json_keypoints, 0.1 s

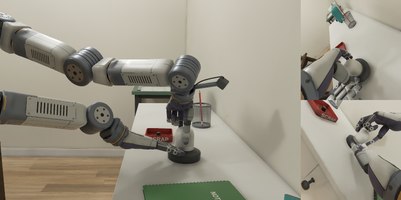R 613 248 -12, 23 11 -97, 58 78 23, 30, tips 55 104 75, 27 143 97, 4 153 102, -18 145 97, -40 123 85. L 676 362 71, 0 0 -100, 41 -91 0, 68, tips 15 -5 124, 24 -88 126, 7 -88 125, -9 -40 66, -21 -39 60. Base. Camera 938 -407 318, -43 88 -17, 90 44 0
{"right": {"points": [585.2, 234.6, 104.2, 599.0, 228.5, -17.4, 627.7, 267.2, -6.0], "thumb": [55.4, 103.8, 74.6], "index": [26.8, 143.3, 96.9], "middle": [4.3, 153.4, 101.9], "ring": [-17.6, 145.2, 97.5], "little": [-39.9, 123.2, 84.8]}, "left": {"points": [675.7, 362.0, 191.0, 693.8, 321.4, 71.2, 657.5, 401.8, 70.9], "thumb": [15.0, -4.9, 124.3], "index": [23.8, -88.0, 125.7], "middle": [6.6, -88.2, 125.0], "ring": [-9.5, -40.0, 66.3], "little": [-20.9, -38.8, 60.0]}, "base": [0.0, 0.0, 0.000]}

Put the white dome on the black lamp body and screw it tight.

{"right": {"points": [588.1, 238.2, 88.1, 600.2, 228.0, -32.1, 620.7, 255.7, -27.4], "thumb": [55.4, 103.7, 74.6], "index": [27.8, 130.3, 109.0], "middle": [10.3, 137.3, 116.4], "ring": [-17.9, 144.6, 97.9], "little": [-40.0, 123.2, 84.8]}, "left": {"points": [678.5, 363.7, 187.8, 695.4, 323.9, 67.9, 661.0, 402.3, 67.6], "thumb": [15.0, -9.5, 124.4], "index": [23.8, -84.4, 125.7], "middle": [6.6, -84.2, 124.9], "ring": [-9.5, -40.1, 66.4], "little": [-21.3, -39.4, 59.4]}, "base": [0.0, -0.1, 0.000]}
